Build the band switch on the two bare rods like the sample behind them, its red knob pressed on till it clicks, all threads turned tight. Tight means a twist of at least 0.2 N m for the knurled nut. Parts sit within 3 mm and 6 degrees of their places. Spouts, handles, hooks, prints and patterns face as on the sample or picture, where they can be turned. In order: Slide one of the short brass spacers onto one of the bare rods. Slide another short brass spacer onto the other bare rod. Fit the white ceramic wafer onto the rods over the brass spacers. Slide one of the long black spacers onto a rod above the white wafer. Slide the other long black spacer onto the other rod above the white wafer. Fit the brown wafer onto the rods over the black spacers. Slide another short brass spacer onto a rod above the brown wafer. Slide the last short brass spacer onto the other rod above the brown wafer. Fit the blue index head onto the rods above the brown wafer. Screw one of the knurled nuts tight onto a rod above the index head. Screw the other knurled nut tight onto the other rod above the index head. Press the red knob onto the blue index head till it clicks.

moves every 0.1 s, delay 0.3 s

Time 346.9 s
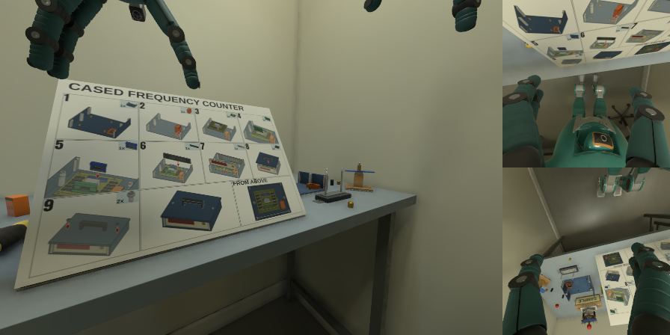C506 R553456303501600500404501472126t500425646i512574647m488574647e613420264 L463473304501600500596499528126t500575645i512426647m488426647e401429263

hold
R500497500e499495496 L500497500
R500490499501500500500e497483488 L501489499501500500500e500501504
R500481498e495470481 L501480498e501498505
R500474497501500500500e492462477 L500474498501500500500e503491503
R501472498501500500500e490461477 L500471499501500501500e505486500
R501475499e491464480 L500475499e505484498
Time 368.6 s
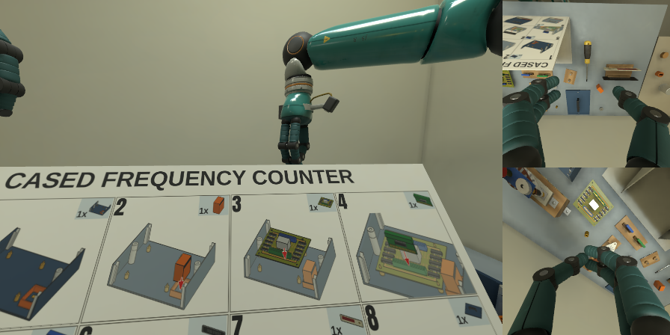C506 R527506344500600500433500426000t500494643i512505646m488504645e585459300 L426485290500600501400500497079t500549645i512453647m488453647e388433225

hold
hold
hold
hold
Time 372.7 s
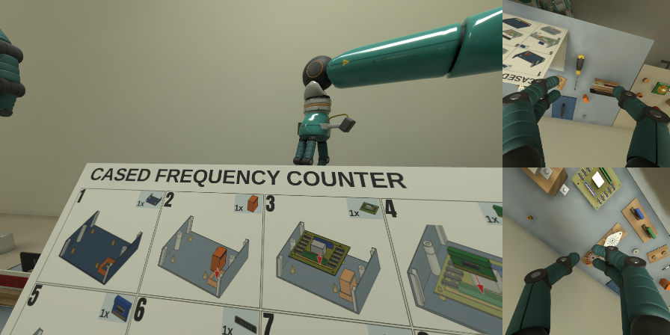C506 R543519351499600501417500444020t500481646i512517647m488518647e596465297 L426485290500600501400500497079t500549645i512453647m488453647e388433225

R540530516502526501500
R539530516503526501500
R539529516503525501500
R539530517502523500500
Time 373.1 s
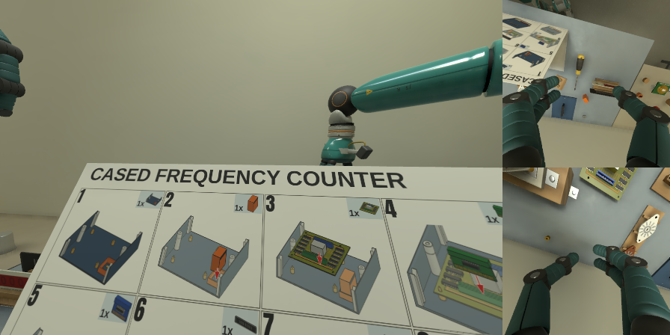C506 R560532358497600505402498479021t500480646i512518647m488519647e604470293 L426485290500600501400500497079t500549645i512453647m488453647e388433225

R538531516502522500500
R532533513502519500500
R524535510502515500500
R514530506501510500500
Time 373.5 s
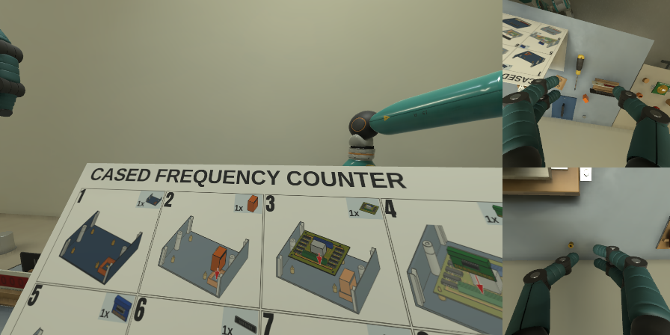C506 R577545365499600509401498515021t500480646i512518647m488519647e607476292 L426485290500600501400500497079t500549645i512453647m488453647e388433225

R505522502501505500500
R501512501
hold
hold
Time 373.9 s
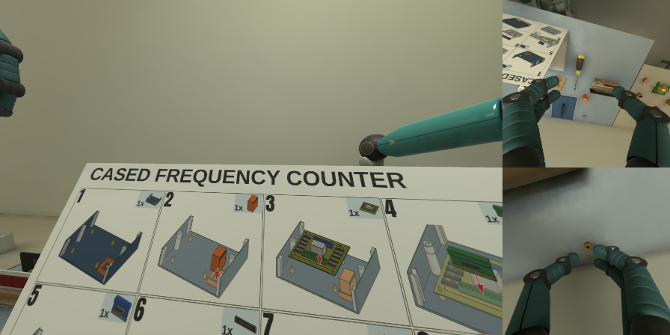C506 R585558368500599510405497531021t500480646i512518647m488519647e606482292 L426485290500600501400500497079t500549645i512453647m488453647e388433225

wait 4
R500501500
R499503499
R498505499
R499505500
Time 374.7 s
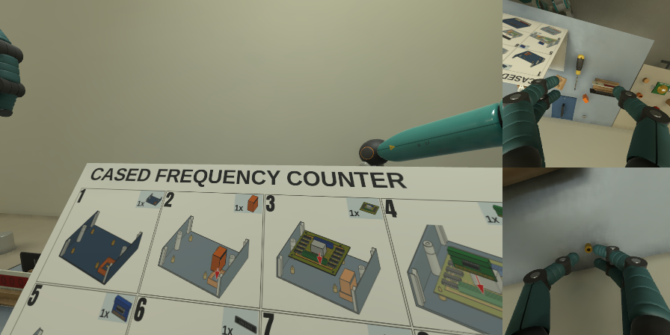C506 R585559368501599511405497531021t500480646i512518647m488519647e606483292 L426485290500600501400500497079t500549645i512453647m488453647e388433225

R499505500
R500505500
R500506500
R500506500
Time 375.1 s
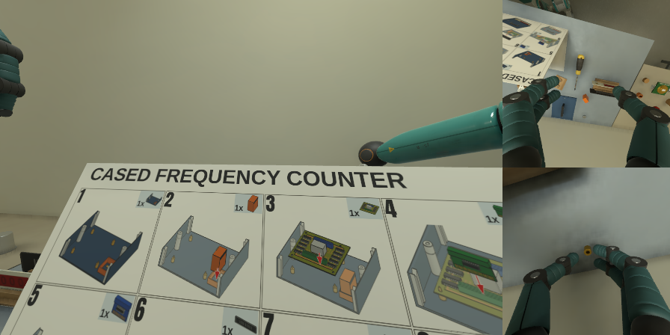C506 R584561368501599511405497531021t500480646i512518647m488519647e605484292 L426485290500600501400500497079t500549645i512453647m488453647e388433225

R500505500
R500505500
R500506500
R500506500
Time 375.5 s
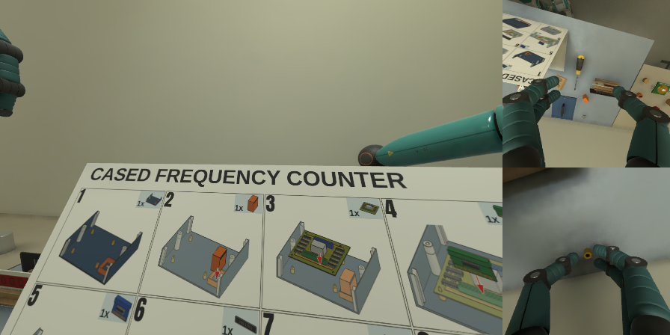C506 R584563368501599511405497531021t500480646i512518647m488519647e605485293 L426485290500600501400500497079t500549645i512453647m488453647e388433225

R500500500
Ri500501500
hold
hold
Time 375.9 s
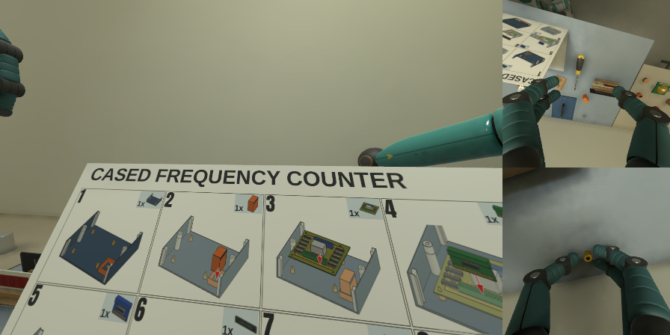C506 R584565368501599511405497531021t500480646i512518647m488519647e604486293 L426485290500600501400500497079t500549645i512453647m488453647e389433225

R500500500
hold
Rt500503500i500497500m500496500
Rt500505500i500494500m500494500
Rt500505500
Rt500505500i500494500m500494500
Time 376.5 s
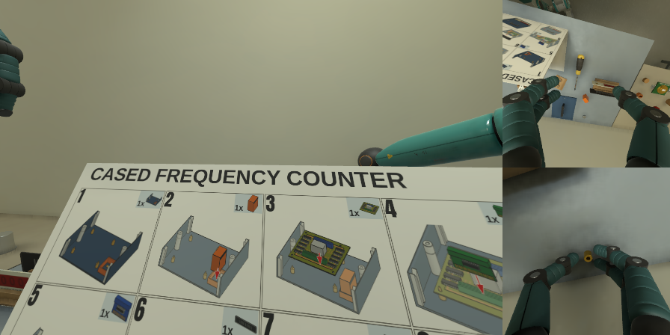C506 R584564368501599511405497531021t500481646i512518647m488518647e604485293 L426485290500600501400500497079t500549645i512453647m488453647e388433225

Rt500505500i500494500m500494500
Rt500505500i500494500m500494500
Rt500505500i500494500m500494500
Rt500501499i500496499m500498499
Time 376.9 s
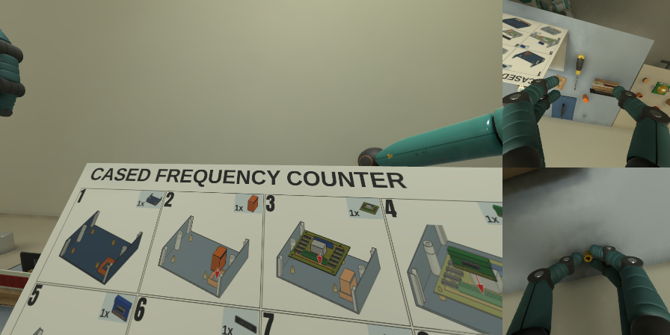C506 R584564368501599511405497531008t500487646i512512647m488512647e604485293 L426485290500600501400500497079t500549645i512453647m488453647e388433225

Rt500504498i500497498m500497498
Rt500507496i500495497m500495497
Ri500496498
Rt500505498m500497499
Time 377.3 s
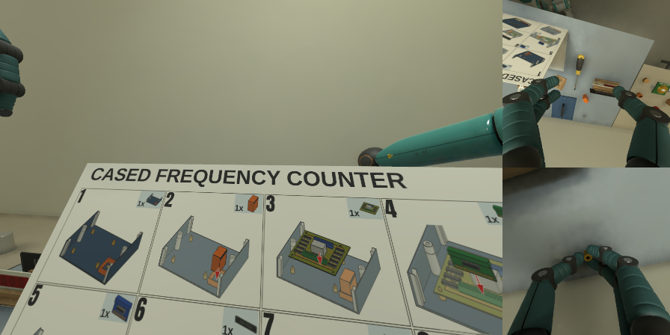C506 R584564368501599511405497531003t500488646i512508647m488508647e604485293 L426485290500600501400500497079t500549645i512453647m488453647e388433225

Rt500503499m500499500
hold
hold
R499492500t500504499
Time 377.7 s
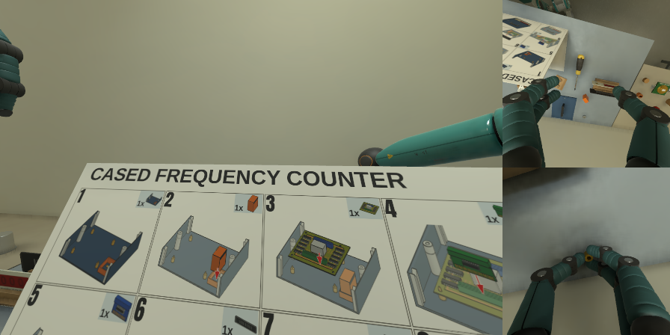C506 R584565368501599511405497531000t500490645i512509647m488507646e604485293 L426485290500600501400500497079t500549645i512453647m488453647e388433225

R497482499500499500500
R491471495500494500500
R482465491499487500500
R471464487499480500500
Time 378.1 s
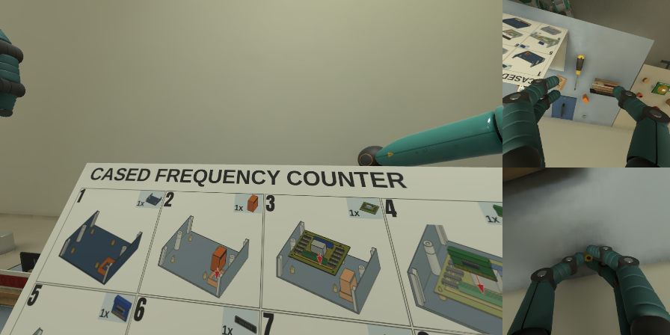C506 R583561367501599511405497530001t500490645i512509647m488507646e605483292 L426485290500600501400500497079t500549645i512453647m488453647e388433225

R463467483499474499500
R460468482498470499500
R459467482498466500500
R459467482498463500500
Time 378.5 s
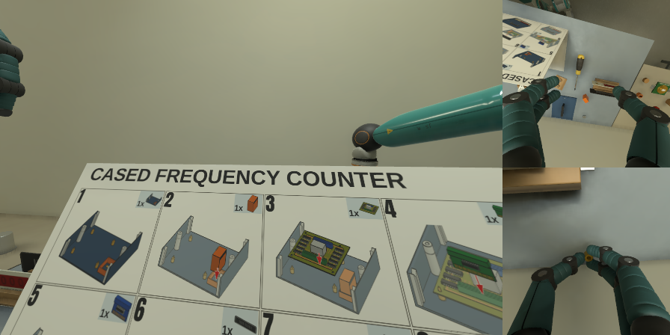C506 R572546362498600510400498503001t500490645i512509647m488507646e607476291 L426485290500600501400500497079t500549645i512453647m488453647e388433225

R460468482498461499500
R460468482498460499500
R460468482499459499500
R459468481499458498500
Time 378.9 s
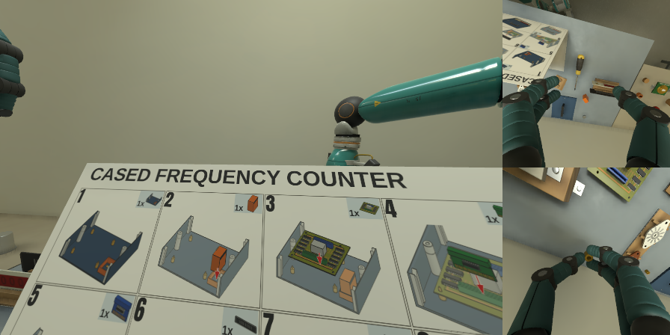C506 R554532354495600505413498450001t500490645i512509647m488507646e604471293 L426485290500600501400500497079t500549645i512453647m488453647e388433225

R460468482499458498500
R459468482500458498500
R460468482500459499500
R460468481500460499500
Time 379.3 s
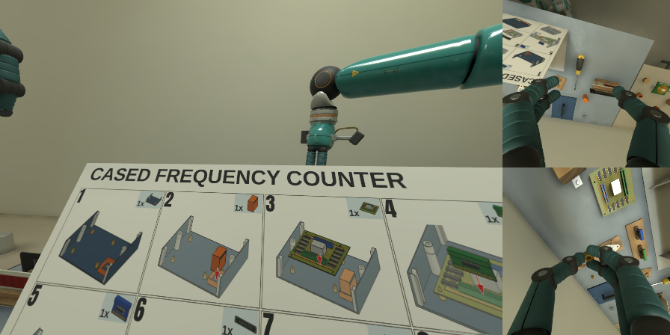C506 R536517346496600501460499408001t500490645i512509647m488507646e595466298 L426485290500600501400500497079t500549645i512453647m488453647e388433225

R459468482500462499500
R459468481500465499500
R460468481501468499500e466476501
R463470483501474499500e468472498
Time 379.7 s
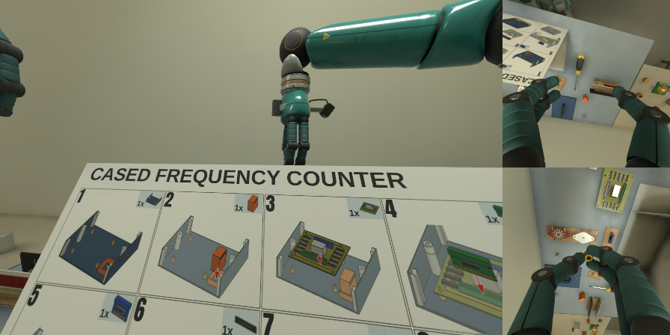C506 R518503338498600499519499402001t500490645i512509647m488507646e582460301 L426485290500600501400500497079t500549645i512453647m488453647e388433225

R467473485501479500500e471474496
R475482489500486500500e478480496
R483486493500491500500e485485496
R492494496500496500500
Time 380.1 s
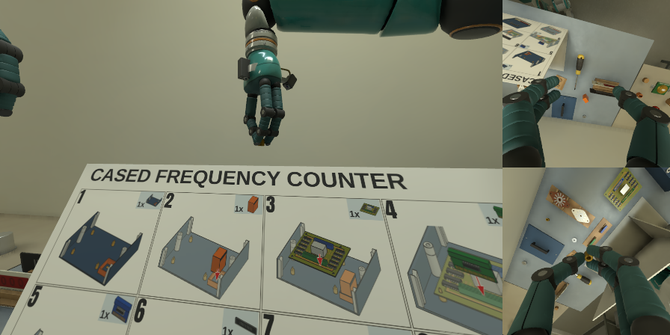C506 R502491331500600500557500418001t500490645i512509647m488507646e568450301 L426485290500600501400500497079t500549645i512453647m488453647e389433225

hold
hold
hold
hold
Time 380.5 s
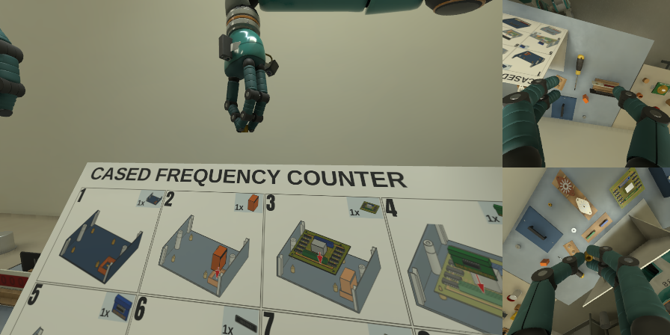C506 R497486329500600500563500423001t500490645i512509647m488507646e564446300 L426485290500600501400500497079t500549645i512453647m488453647e388433225

B500501496
B499503488
B498505479
B498507471
B497508463
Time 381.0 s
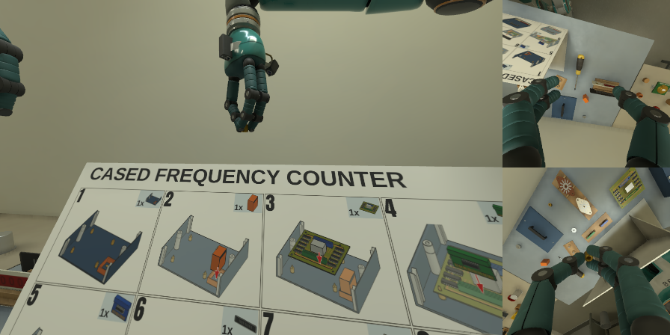C506 R498486329500600500563500422001t500490645i512509647m488507646e564446299 L426485290500600501400500497079t500549645i512453647m488453647e388433225

B497510456
B497512449
B496514442
B496515436
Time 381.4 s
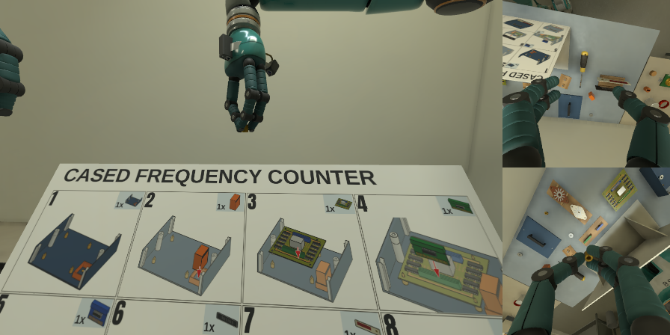C506 R498486329500600500563500422001t500490645i512509647m488507646e565446299 L426485290500600501400500497079t500549645i512453647m488453647e388433227

B495516431
B495517427
B495518423
B495518421
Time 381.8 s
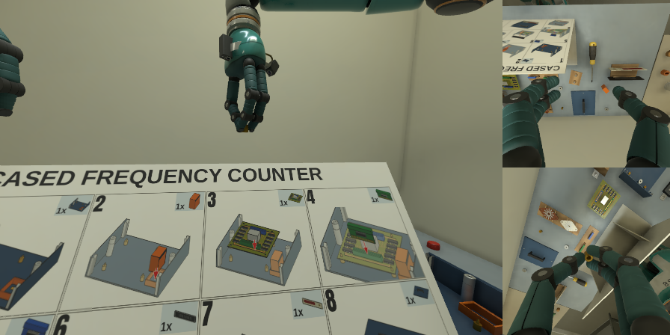C506 R498486329500600500563500422001t500490645i512509647m488507646e566446298 L426485290500600501400500497079t500549645i512453647m488453647e388433228

B495519419
B495519418
B495519419
B495519419
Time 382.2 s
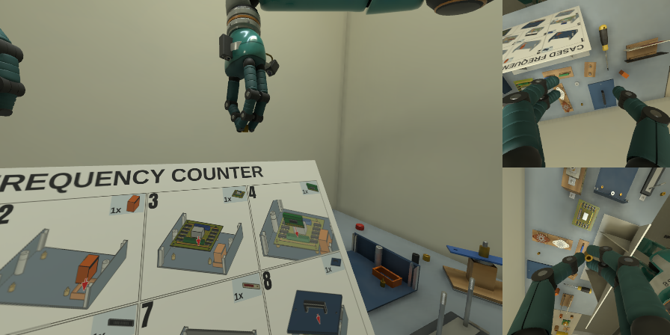C506 R498486329500600500563500422001t500490645i512509647m488507646e566446297 L426485290500600501400500497079t500549645i512453647m488453647e388433228

B495518421
B496517425
B496517427
B496516432
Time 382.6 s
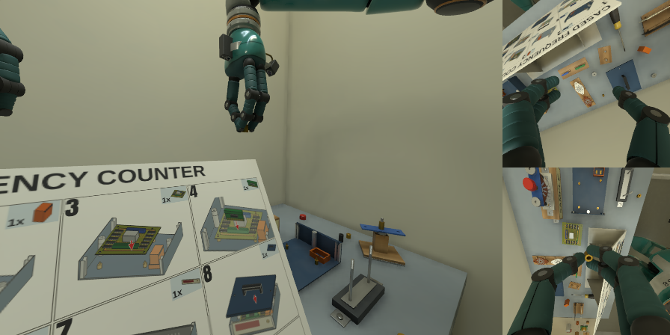C506 R498486329500600500563500422001t500490645i512509647m488507646e566446298 L426485290500600500400500497079t500549645i512453647m488453647e388433228

B496515437
B496513443
B496512449
B497510457
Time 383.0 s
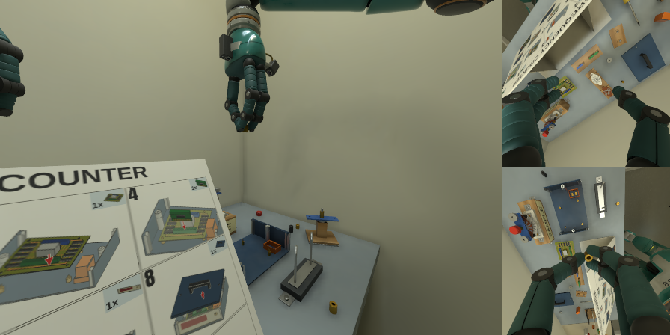C506 R498486329500600500563500422001t500490645i512509647m488507646e566446298 L426485290500600500400500497079t500549645i512453647m488453647e388433227

B497508464
B498506472
B499504480
B499503489
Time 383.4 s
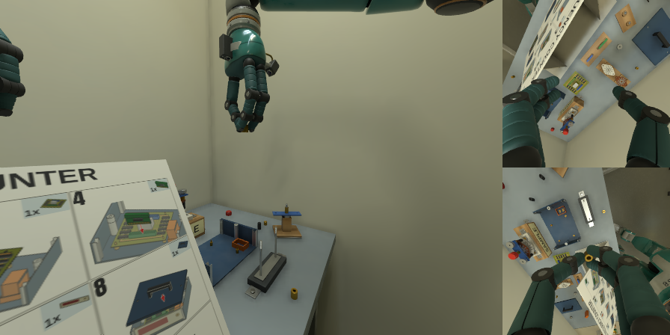C506 R498486329500600500563500422001t500490645i512509647m488507646e565446299 L426485290500600501400500497079t500549645i512453647m488453647e389433226

hold
hold
hold
hold
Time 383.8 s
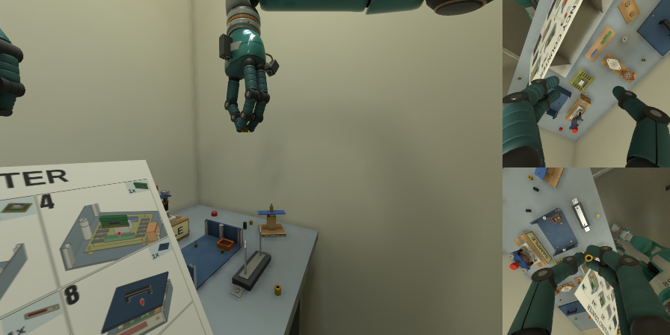C506 R498486329500600500563500422001t500490645i512509647m488507646e564446300 L426485290500600501400500497079t500549645i512453647m488453647e388433225

R500508500
R499518500
R499531501
R499542501
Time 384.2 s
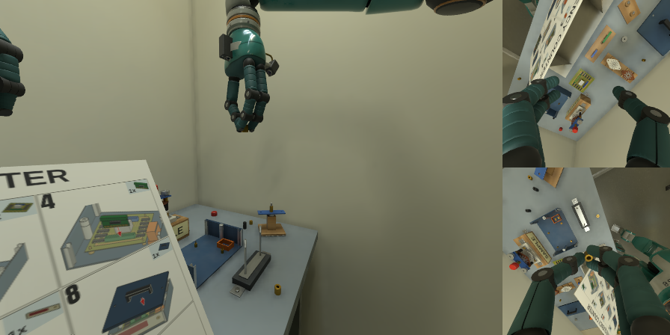C506 R497487329500600500563500422001t500490645i512509647m488507646e564447300 L426485290500600501400500497079t500549645i512453647m488453647e388433225

R499550501500499500500t500504498i500495498m500499500
R498553501
R498554501
R498553500
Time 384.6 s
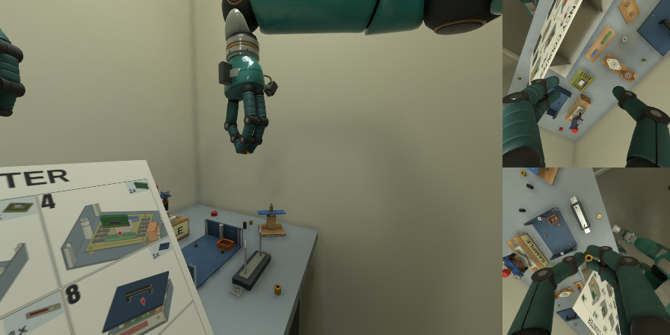C506 R497502329500600500563500423001t500490645i512509647m488507646e566455303 L426485290500600501400500497079t500549645i512453647m488453647e388433225

R499551500i500496499m500497499
R499546501500499501500
R499534501
R500522500
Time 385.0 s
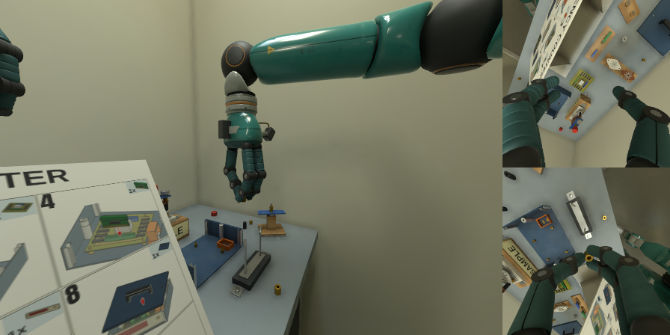C506 R496525329500600500564499423001t500490645i512509647m488507647e566467305 L426485290500600501400500497079t500549645i512453647m488453647e388433225

R500510500
hold
hold
hold
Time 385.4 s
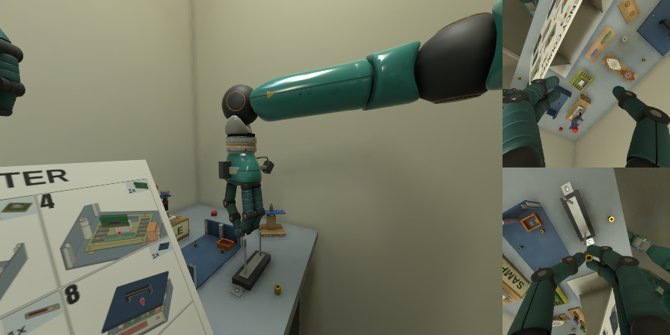C506 R496539329500600500565500424000t500490645i512509647m488507647e566472305 L426485290500600501400500497079t500549645i512453647m488453647e388433225

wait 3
R501500501500500499500
R501501503499500498500
R501501504498500497500
R502501504497500497500
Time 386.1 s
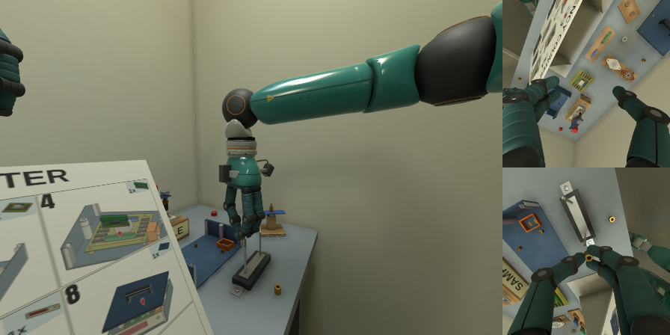C506 R496539330500600500565500424000t500490645i512509647m488507647e566472305 L426485290500600501400500497079t500549645i512453647m488453647e388433225

R502502504497500497500
R502502504497500497500
R501502504498500498500
R500504503499500499500
